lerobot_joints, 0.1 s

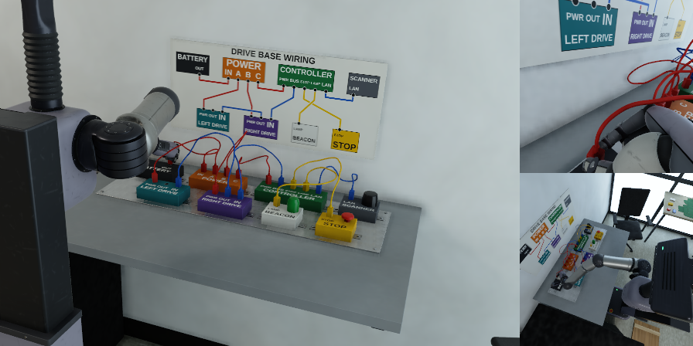R joints 98 -8 43 61 62 63 -8, 666 39 71, 63 25 -73, 37 -93 1, 3, tips 15 28 104, 13 49 105, 5 38 53, -8 36 47. Torso joints 775. Base. Camera -862 -756 735, 88 28 -38, 32 -94 5
{"j1.pos": 98.3, "j2.pos": -7.6, "j3.pos": 43.0, "j4.pos": 61.5, "j5.pos": 61.8, "j6.pos": 63.2, "j7.pos": -7.8, "grip.pos": 3, "thumb_x.pos": 14.6, "thumb_y.pos": 28.3, "thumb_z.pos": 103.8, "index_x.pos": 13.3, "index_y.pos": 49.2, "index_z.pos": 105.3, "middle_x.pos": 5.0, "middle_y.pos": 37.7, "middle_z.pos": 53.1, "ring_x.pos": -8.3, "ring_y.pos": 36.0, "ring_z.pos": 47.2, "t1.pos": 774.7, "forward.pos": 0.0, "left.pos": 0.0, "turn_left.pos": 0.0}

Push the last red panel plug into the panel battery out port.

{"j1.pos": 96.5, "j2.pos": -8.5, "j3.pos": 42.6, "j4.pos": 59.8, "j5.pos": 61.6, "j6.pos": 62.8, "j7.pos": -7.6, "grip.pos": 0, "thumb_x.pos": 18.5, "thumb_y.pos": 56.5, "thumb_z.pos": 89.9, "index_x.pos": 19.0, "index_y.pos": 21.2, "index_z.pos": 90.4, "middle_x.pos": 5.0, "middle_y.pos": 37.7, "middle_z.pos": 53.0, "ring_x.pos": -8.3, "ring_y.pos": 36.1, "ring_z.pos": 47.1, "t1.pos": 774.4, "forward.pos": -0.2, "left.pos": -0.1, "turn_left.pos": 0.0}
